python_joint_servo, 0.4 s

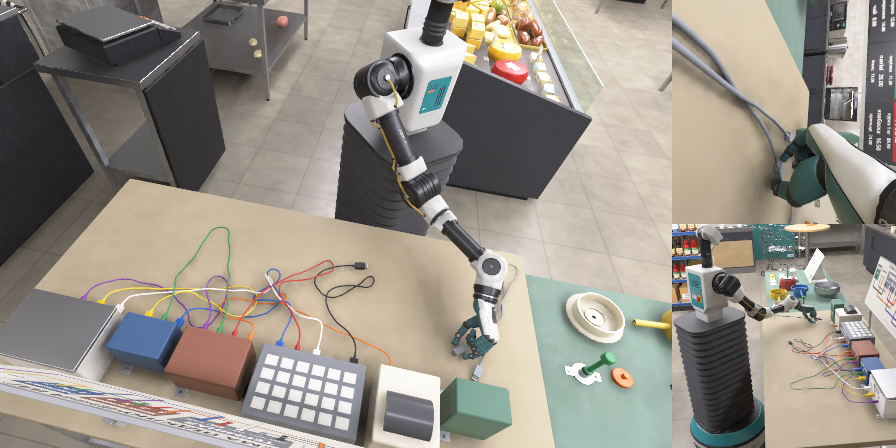R joints 40 -11 46 -60 -55 12, 652 -244 12, 0 -71 -71, 100 -1 0, 14, tips 14 27 125, 15 68 125, 6 43 74, -10 40 66, -22 39 60. Torso joints 328. Base. Camera 797 -763 910, -55 36 -75, 47 88 7
arm.servo_j([0.692, -0.186, 0.811, -1.056, -0.955, 0.210])
arm.gripper.move(0.014)
arm.move_thumb(0.014, 0.027, 0.125)
arm.move_index(0.015, 0.068, 0.125)
arm.move_middle(0.006, 0.043, 0.074)
arm.move_ring(-0.010, 0.040, 0.066)
arm.move_little(-0.022, 0.039, 0.060)
torso.move(0.328)
base.move(0.000, 0.000, 0.000)

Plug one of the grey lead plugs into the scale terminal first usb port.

arm.servo_j([0.691, -0.186, 0.811, -1.053, -0.955, 0.210])
arm.gripper.move(0.002)
arm.move_thumb(0.015, 0.035, 0.125)
arm.move_index(0.016, 0.060, 0.126)
arm.move_little(-0.021, 0.039, 0.060)
